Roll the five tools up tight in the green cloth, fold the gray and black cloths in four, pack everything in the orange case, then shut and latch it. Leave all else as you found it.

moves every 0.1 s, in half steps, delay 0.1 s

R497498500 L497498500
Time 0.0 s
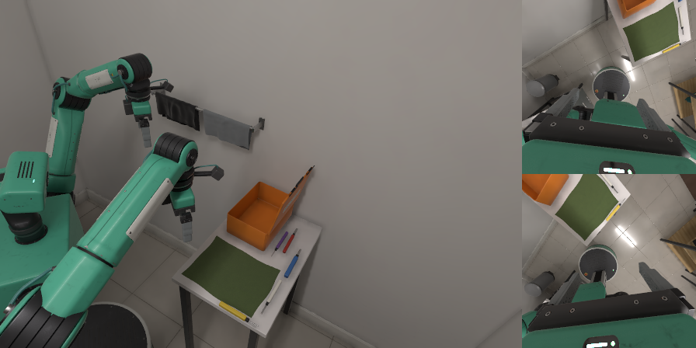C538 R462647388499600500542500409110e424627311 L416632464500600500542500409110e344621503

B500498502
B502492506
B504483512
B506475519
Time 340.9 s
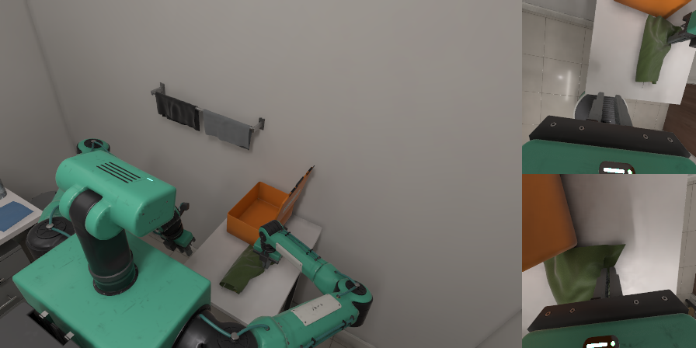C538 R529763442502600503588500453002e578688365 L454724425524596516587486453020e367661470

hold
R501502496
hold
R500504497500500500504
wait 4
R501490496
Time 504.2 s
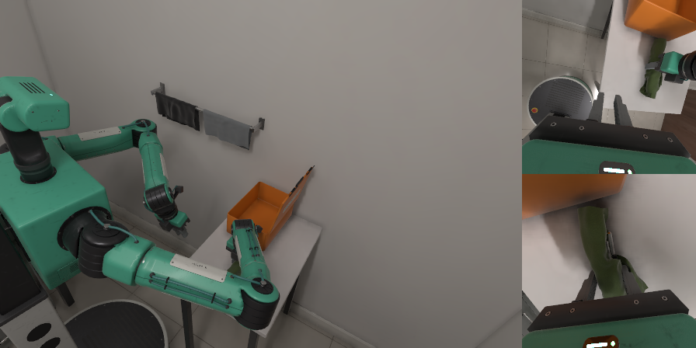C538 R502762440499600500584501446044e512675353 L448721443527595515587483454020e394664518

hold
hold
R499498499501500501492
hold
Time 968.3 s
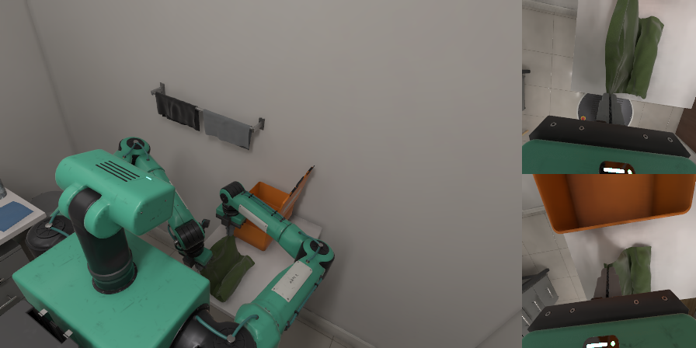C538 R491735457500600500588500453002e555679391 L468733417510598517588500453002e401658472

R540482475 L539480474
R540486475 L540486472
R542490474 L543490472501500499500
R538492475 L539492474
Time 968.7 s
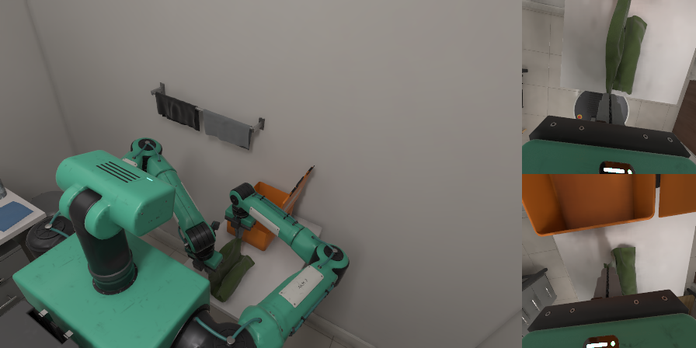C538 R500732452499600500588501453002e563676385 L477729411510598517588500453002e412656470

R524494484 L524494484
hold
hold
hold
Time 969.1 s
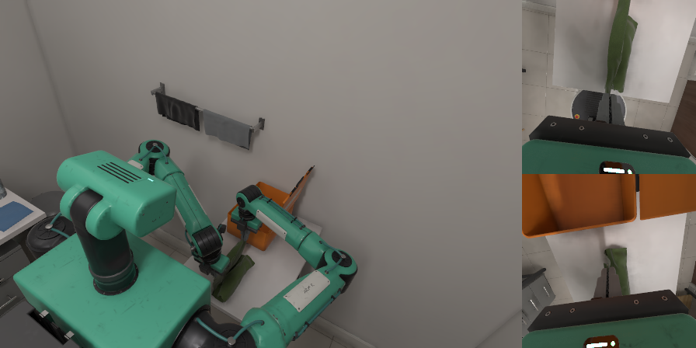C538 R505731449499600500588501453002e568676381 L482728408510598518588500453002e419656468

hold
R500498497
R507498493 L507500493
R521498487 L522500485501500501500
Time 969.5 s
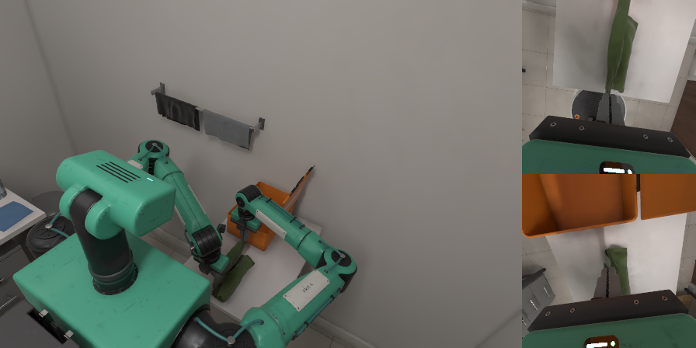C538 R505731449499600500588501453002e568676381 L482728408510598518588499453002e419656468

R532498481 L533500479
R535498478 L536500477
R533500479499500499500e521492478 L533504477
R531508480 L532510478
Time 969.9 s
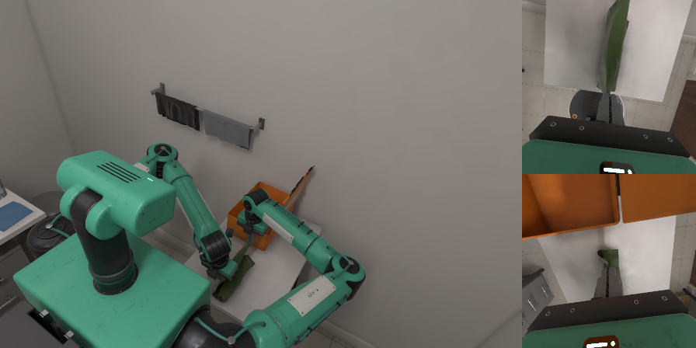C538 R512731446499600500588501453002e572676376 L489729404509598518588500453002e427657465

R531514482 L532514478
R532516481 L533516479
R531518482 L531518480
R527522484 L525522482
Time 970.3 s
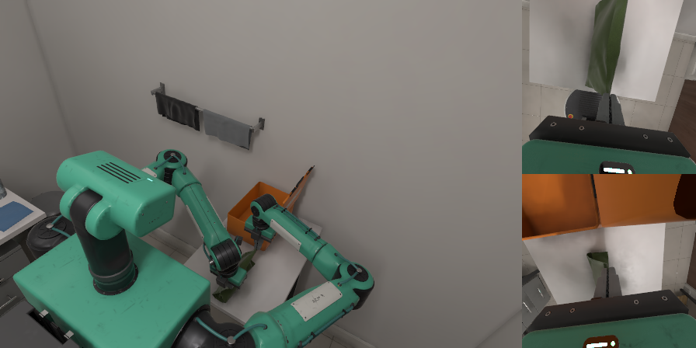C538 R519735442500600500588500453002e577676371 L497732400509598518588500453002e435659461

R524524484501500499500 L524524484
R522524485 L524524484501500499500
R522524488 L519526485
R515524490 L514528488
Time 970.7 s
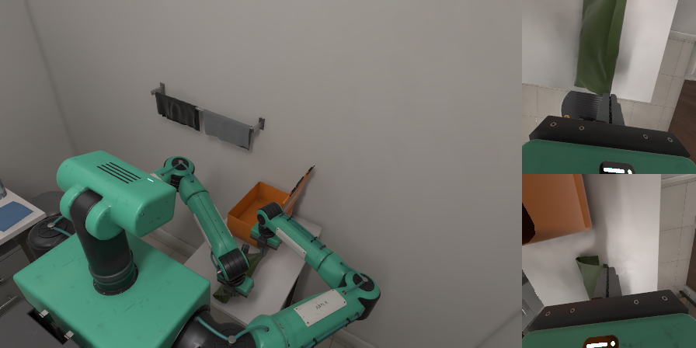C538 R525740439500600500588500453002e580679365 L503738396509598519588501453002e442663457

R513526493 L513528493
R511526494 L513526493
R510528493 L510528493
R506530494 L506530494
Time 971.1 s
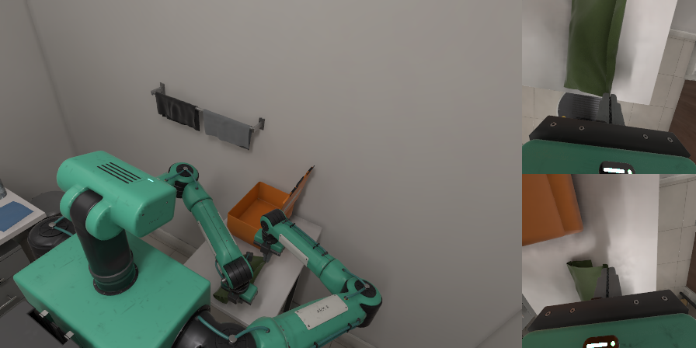C538 R528747437500600500588500453002e581682362 L506745395509598519588501453002e445667455

R503530497e499508499 L501530496
R501530499 L500532497
R500522497 L500524497
hold
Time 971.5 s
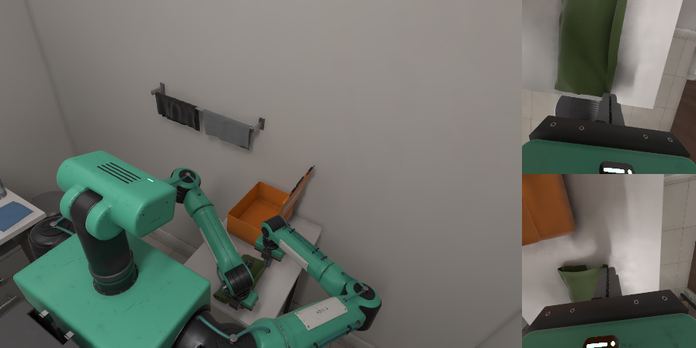C538 R530754436500600500588500453002e581684361 L507752394509598519588501453002e447672453

L499500499
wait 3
R497498500
R496498502 L496498502
hold
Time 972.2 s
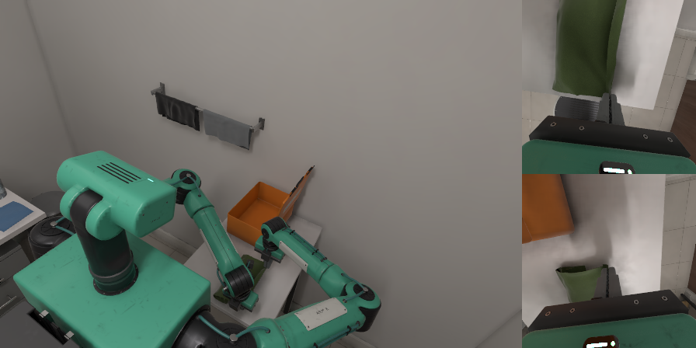C538 R530754436500600500588500453002e581685360 L507752394509598519588501453002e447673453

hold
hold
R496506499 L497506500
R494514500 L494514500
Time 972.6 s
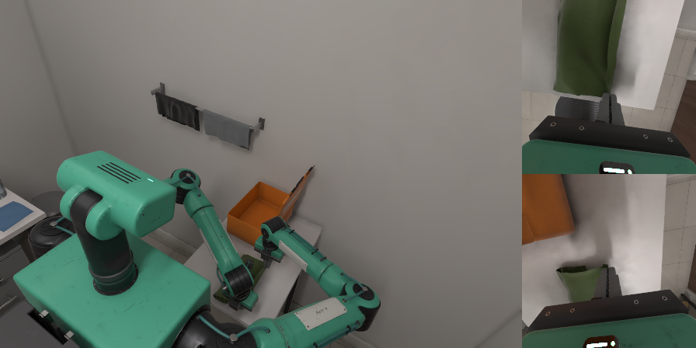C538 R530754436500600500588500453002e581685361 L507752394509598519588501453002e447673453

R496516502 L494518500499500499500
R496516502 L497516500
R494516500 L494514500
R494514500 L494514500
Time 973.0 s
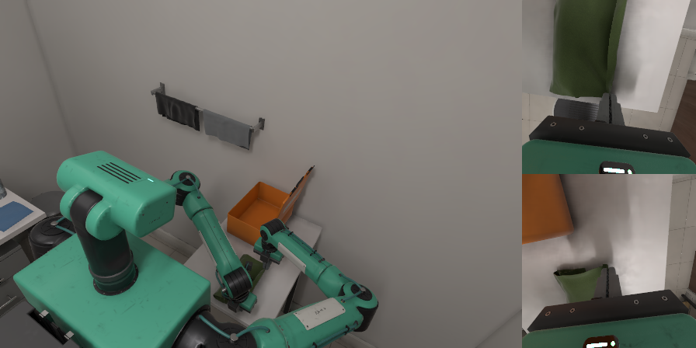C538 R529758437500600500588500453002e580687361 L507756394510598518588500453002e446675453

R494512500 L493514502
R493510502 L493512502
R496504502499500501500 L494506500
hold
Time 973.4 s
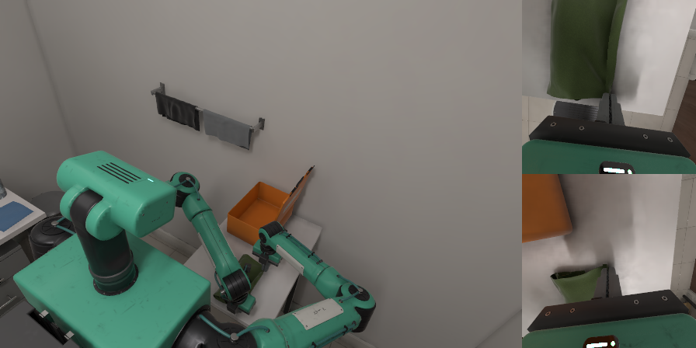C538 R528761437500600500588500453002e579688362 L506760395510598518588500453002e446677453

R499498499
hold
R497498500501500499510 L499500499500500500505
R499498499501500499505
